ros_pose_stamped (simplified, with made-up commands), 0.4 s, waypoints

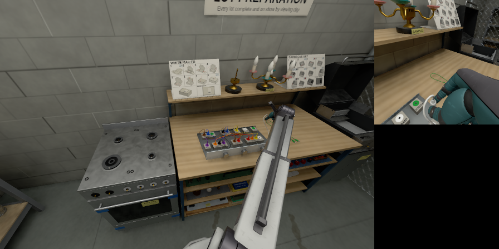R 677 -599 264, 53 16 -83, 31 -95 1, 0, tips 15 43 122, 15 65 123, 7 33 72, -8 29 65, -17 31 58. Base. Camera 38 149 826, 77 -18 -61, -23 -97 0
pose: {position: {x: 0.6765, y: -0.5992, z: 0.2641}, orientation: {x: -0.946, y: -0.149, z: -0.285, w: 0.041}}
gripper: {position: 0.0000}
thumb: {thumb_x: 0.0150, thumb_y: 0.0430, thumb_z: 0.1224}
index: {index_x: 0.0155, index_y: 0.0651, index_z: 0.1226}
middle: {middle_x: 0.0069, middle_y: 0.0332, middle_z: 0.0720}
ring: {ring_x: -0.0080, ring_y: 0.0293, ring_z: 0.0647}
little: {little_x: -0.0172, little_y: 0.0307, little_z: 0.0576}
base: {forward: 0.0000, left: 0.0000, turn_left: 0.000}

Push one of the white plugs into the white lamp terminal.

pose: {position: {x: 0.6620, y: -0.6135, z: 0.2968}, orientation: {x: -0.946, y: -0.149, z: -0.285, w: 0.041}}
thumb: {thumb_x: 0.0162, thumb_y: 0.0531, thumb_z: 0.1184}
index: {index_x: 0.0162, index_y: 0.0587, index_z: 0.1216}
middle: {middle_x: 0.0071, middle_y: 0.0322, middle_z: 0.0712}
ring: {ring_x: -0.0085, ring_y: 0.0293, ring_z: 0.0639}
little: {little_x: -0.0161, little_y: 0.0314, little_z: 0.0588}
base: {forward: -0.0002, left: 0.0001, turn_left: 0.000}
